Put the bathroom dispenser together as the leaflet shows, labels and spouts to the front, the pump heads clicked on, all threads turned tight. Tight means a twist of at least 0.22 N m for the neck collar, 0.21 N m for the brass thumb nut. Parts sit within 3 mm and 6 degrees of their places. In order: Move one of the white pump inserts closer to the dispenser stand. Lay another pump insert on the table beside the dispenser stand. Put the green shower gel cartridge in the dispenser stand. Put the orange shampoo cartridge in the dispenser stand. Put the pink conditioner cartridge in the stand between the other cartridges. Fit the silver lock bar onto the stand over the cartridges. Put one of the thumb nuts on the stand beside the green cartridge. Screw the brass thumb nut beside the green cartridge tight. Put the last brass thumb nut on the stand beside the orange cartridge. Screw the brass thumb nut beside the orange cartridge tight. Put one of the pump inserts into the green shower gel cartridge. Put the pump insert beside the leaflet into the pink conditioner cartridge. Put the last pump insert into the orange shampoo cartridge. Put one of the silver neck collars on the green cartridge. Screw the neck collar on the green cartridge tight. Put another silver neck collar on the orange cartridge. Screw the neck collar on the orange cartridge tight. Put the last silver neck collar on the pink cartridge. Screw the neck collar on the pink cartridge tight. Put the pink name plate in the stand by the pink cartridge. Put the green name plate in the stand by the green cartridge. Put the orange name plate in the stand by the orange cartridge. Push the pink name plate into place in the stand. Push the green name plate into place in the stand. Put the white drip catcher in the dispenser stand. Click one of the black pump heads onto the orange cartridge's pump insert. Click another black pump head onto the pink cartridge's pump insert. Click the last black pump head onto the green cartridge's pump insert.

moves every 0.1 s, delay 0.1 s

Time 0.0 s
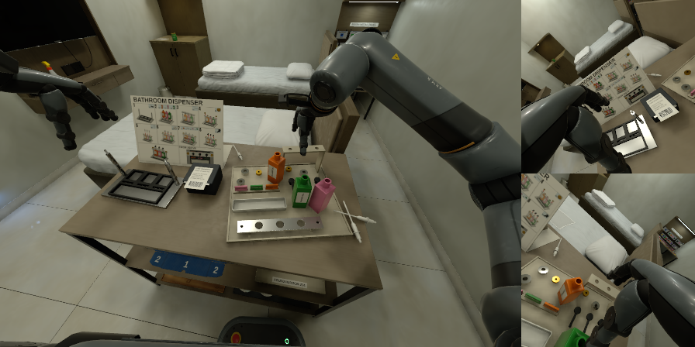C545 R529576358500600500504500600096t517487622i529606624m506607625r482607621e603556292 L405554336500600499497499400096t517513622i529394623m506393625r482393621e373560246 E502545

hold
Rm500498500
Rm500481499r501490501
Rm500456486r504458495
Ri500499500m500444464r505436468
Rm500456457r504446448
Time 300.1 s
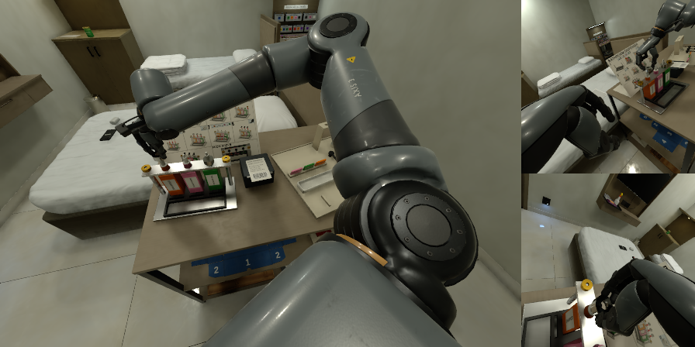C548 R421590350501600500415501552025t516520623i525563624m506561624r486542557e532524339 L343568286534594505485511402012t517474624i525433625m506456575r487460566e379549199 E462548

hold
R499508502
R497515503501500499500
R497515503
R498511501
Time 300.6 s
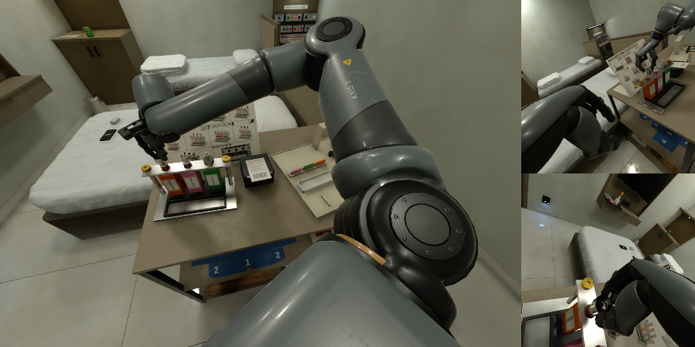C548 R420594351501600500415501552025t516520623i525563624m506561624r487542557e530525340 L342568286534594505485511402012t517474624i525433625m506456575r487460566e378549199 E462548

R500509500
R501508500m500486493r500501499
R500508500
R500508500
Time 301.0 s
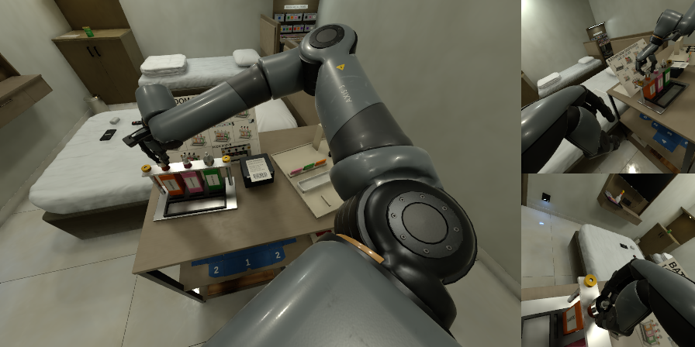C548 R420598351502600501415501552025t516520623i525563624m506561624r486543557e529528340 L343568286534594505485511402012t517474624i525433625m506456575r487460566e379549199 E462548

hold
hold
hold
hold
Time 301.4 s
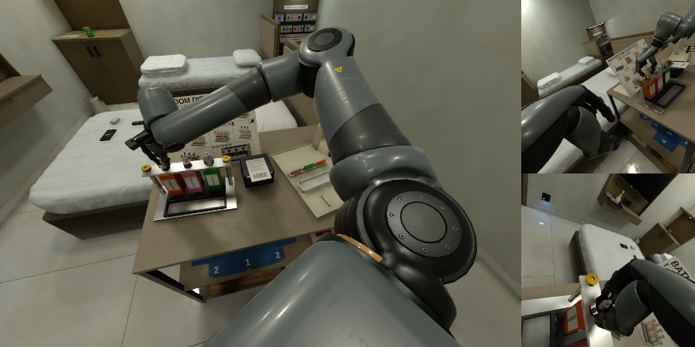C548 R420600351501600501415501552025t516520623i525563624m506561624r486543556e529528341 L342568286534594506485511402012t517474624i525433625m506456575r487460566e379549199 E462548

R503504498499513500500t503525494i499489497m500487494
R505505497499527501500t502523494i499490497m500488494
R503506497499539500500t502522495m500488495e479498496
R501506498499547500500t502521495i499490497e464496492
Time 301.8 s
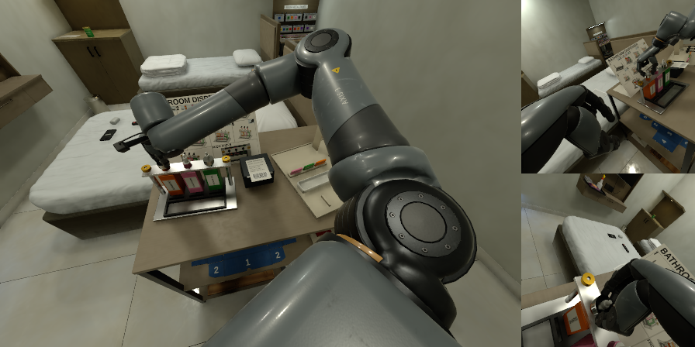C548 R421600351500600500432500573025t516520623i525564624m506561624r486543556e528529341 L342568286534594505485511402012t517474624i525433625m506456575r487460566e378549199 E462548

R500506498500551499500i499491497m500489495
R499504497500551499500i499489497m500490496
R499505497500551499500t504518496e454507484
R499505498500552500500e455509481
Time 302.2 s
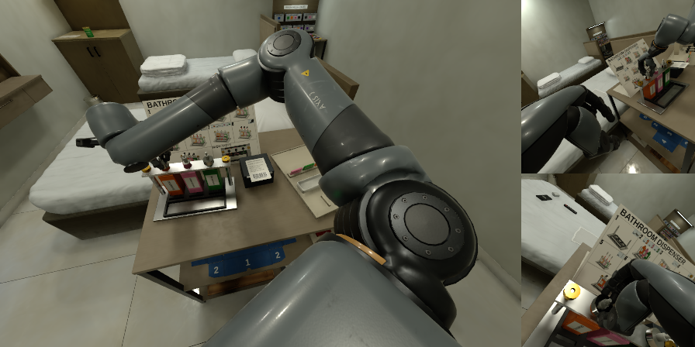C548 R420600351500600500501500600024t514523623i525565625m506562625r486543556e511528337 L342568286534594505485511402012t517474624i525433625m506456575r487460566e378549199 E462548

R498505498500552499500e455514478
R498505498500551499500e457516476
R498506499500551499500e456509468
R498506499500550499500e456505460 L498501500
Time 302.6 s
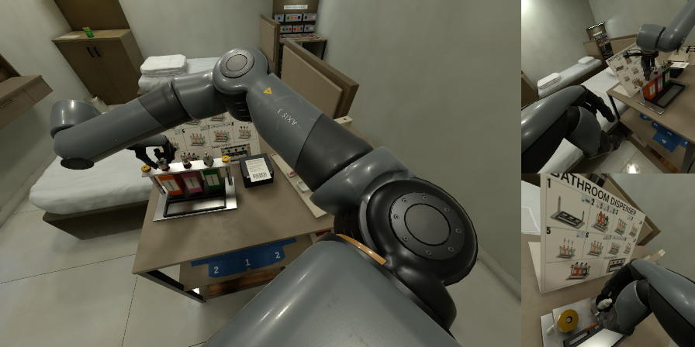C548 R420600351500600501571499570024t515523623i525566625m506562625r486543556e493533328 L342568286534594505485511402012t517474624i525433625m506456575r487460566e378549199 E462548

R497505499500543500500e463511463 L498501500
R497504501500533500500t504517497e473521471 L499501502
R498504501500518500500t504516497
R498505501500506500500
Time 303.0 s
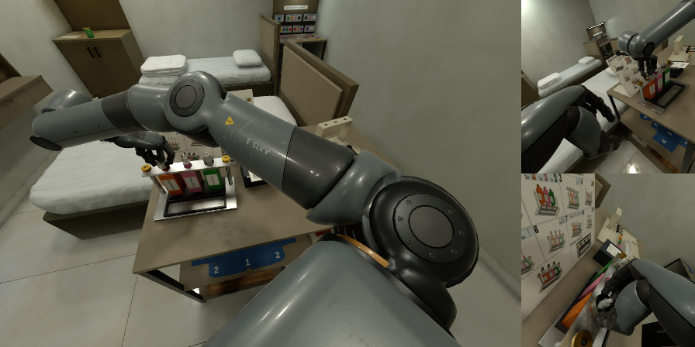C548 R420600351501600501598499520024t515523623i525566625m506562625r486543556e478537314 L342568286534594506485511402012t517474624i525433625m506456575r487460566e378549199 E462548

hold
hold
R498505501500499500500t503512498i499491498m500491497
R498505501500498500500t501504499i500497499m500497499
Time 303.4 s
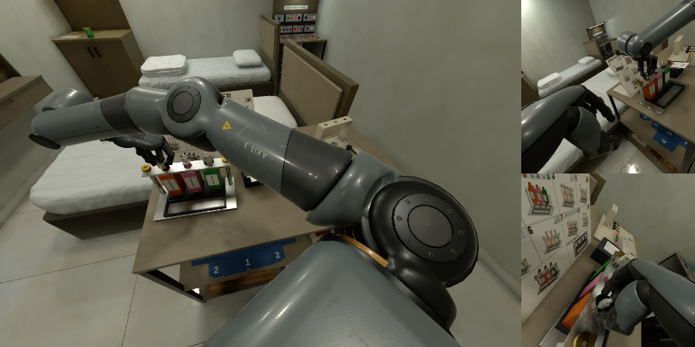C548 R420600351501600501598499518025t515523623i525566625m506562625r486543556e477539312 L342568287534594506485511402012t517474624i525433625m506456575r487460566e378549199 E462548

R498505501500497500500t500499500i500501500m500501500
R498504501500495500500i500501500m500501500
R498504501500487499500t500498500i500501500m500502500
R499503501500476500500t500497500i500501500m500502500e510475507
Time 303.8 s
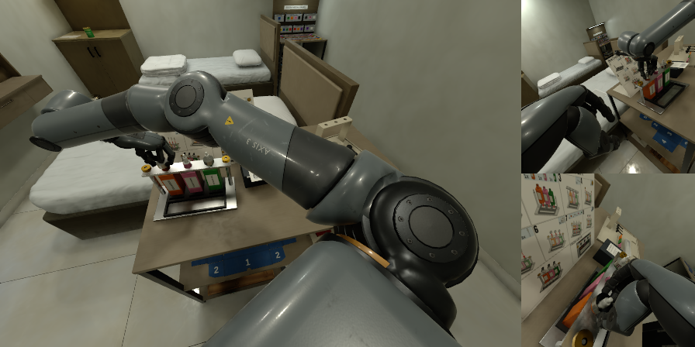C548 R420600351501600502597499525028t516522623i525569625m506564625r486543556e478537313 L342568286534594506485511402012t517474624i525433625m506456575r487460566e378549199 E462548

R500502501500463500500t500494500i501506499m500507499r500499502
R501501500499453500500t501496500i501507499m500511499r500498506
R500501500499448500500t501499500i501505499m500511499r500497506
R501500500500447500500t501502501m500506500r500498507
